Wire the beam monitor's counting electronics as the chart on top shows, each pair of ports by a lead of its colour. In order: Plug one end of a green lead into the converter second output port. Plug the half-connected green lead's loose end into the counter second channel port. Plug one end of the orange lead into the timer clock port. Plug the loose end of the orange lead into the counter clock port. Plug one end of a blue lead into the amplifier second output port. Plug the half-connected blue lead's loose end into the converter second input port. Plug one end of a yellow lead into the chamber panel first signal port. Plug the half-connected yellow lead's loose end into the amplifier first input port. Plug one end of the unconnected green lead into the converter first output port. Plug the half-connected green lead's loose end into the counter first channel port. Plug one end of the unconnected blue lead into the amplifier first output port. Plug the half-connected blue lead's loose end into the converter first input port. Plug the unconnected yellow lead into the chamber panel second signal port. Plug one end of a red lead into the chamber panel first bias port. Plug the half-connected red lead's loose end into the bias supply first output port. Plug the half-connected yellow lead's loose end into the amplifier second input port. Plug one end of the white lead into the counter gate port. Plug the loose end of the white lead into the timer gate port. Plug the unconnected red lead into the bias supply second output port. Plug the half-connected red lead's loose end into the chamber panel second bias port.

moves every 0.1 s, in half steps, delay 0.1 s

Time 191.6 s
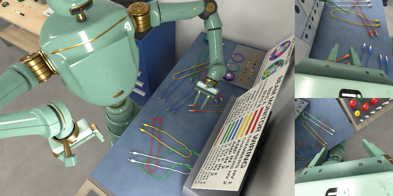C555 R433647303500600500418500443110e360599306 L543724384452568444424500565033e553632458

L504520524498538504500e498532471
L502522523499538502500e497532468
L501524522499538502503e495538469
L497532521499536502500e492544465
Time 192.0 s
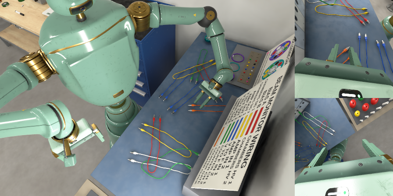C555 R433647303500600500418500443110e360599306 L544729389437566460446500584033e553640451

L492540512499528502500e490544460
L489538504500518500496e492536461
L493526501502510501500e492522474
L497510501
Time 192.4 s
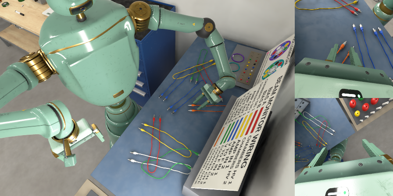C555 R433647303500600500418500443110e360599306 L542737391430565472463500593032e551648444

hold
L500500500
hold
hold
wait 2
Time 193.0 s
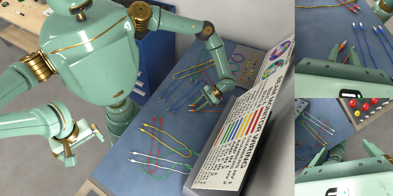C555 R433647303500600500418500443110e360599306 L542738392430565473463500593032e550648444

hold
L500498500500500500503
L496500498
L494504495498500499495
L492506494
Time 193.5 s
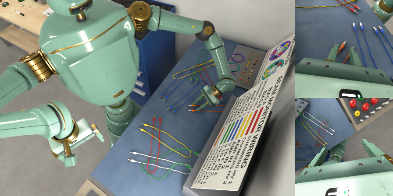C555 R433647303500600500418500443110e360599306 L542738391430565473463500593035e551648444

L491506496
L491506496
L491504496
L493504497
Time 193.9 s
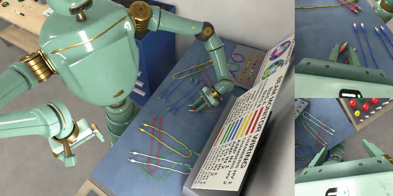C555 R433647303500600500418500443110e360599306 L540739390430565472463500593030e550649443

L493506497500500500503
L491506496
L491506496500500500496
L492506498
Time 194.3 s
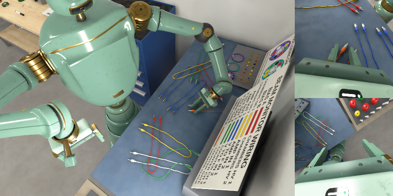C555 R433647303500600500418500443110e360599306 L538741389430565472464500593033e550650442

L492506498
L494506499500500500506
L496508498
L498508499
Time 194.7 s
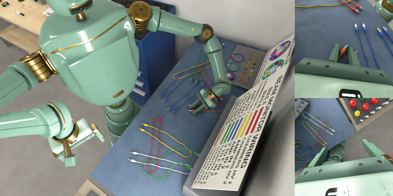C555 R433647303500600500418500443110e360599306 L537742388430565472463500593029e549651441

L500500500
hold
hold
hold
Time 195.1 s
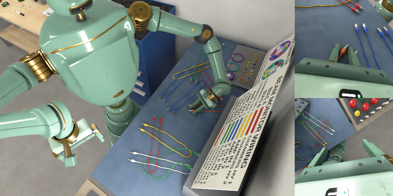C555 R433647303500600500418500443110e360599306 L537742388430565472464500593029e549651442

hold
hold
L498500499500500500471
hold
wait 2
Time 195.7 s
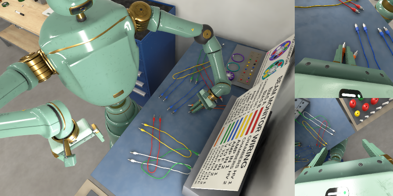C555 R433647303500600500418500443110e360599306 L537742388430565472464500593011e549651441

hold
hold
L500474500501492498500
L497450496501482498500
L491444481499472497500
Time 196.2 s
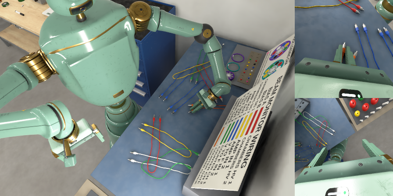C555 R433647303500600500418500443110e360599306 L537739388431566470459500591011e551646447

L484452464498466499500
L480466449499464502500
L479476441500462500500
L475482440500462500500
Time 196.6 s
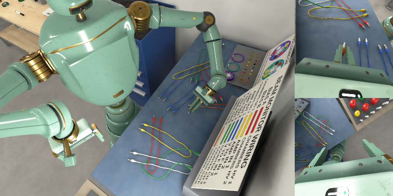C555 R433647303500600500418500443110e360599306 L534730379441566454438500578011e552642453

L476482438498462499500
L476484438498462499500
L476484438498460499500
L476484438499460497500
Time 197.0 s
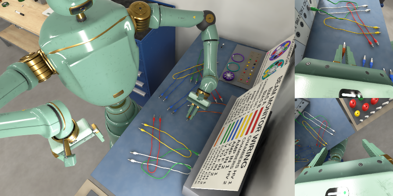C555 R433647303500600500418500443110e360599306 L529726366457566438418500557011e552641452

L476484438499462497500
L478482439499462497500
L478482439500462500500e500476429
L478482439500462500500
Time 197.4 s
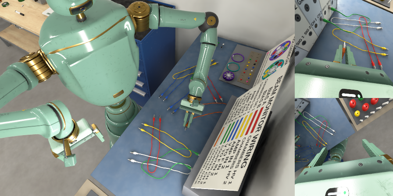C555 R433647303500600500418500443110e360599306 L524722352477566428405500531011e553636439

L477484441499462497500
L477484441499460497500
L478482439499460497500e481518438
L477482441498462499500e476526442
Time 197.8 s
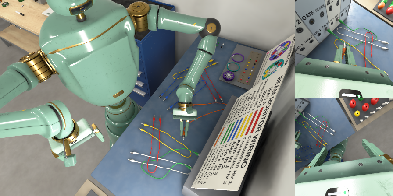C555 R433647303500600500418500443110e361599306 L519719339498566425400500503011e550636424

L477484441500462500500e471524435
L477482441500462500500e464522430
L476484442498462499500e459522428
L477482441498460499500e454524430
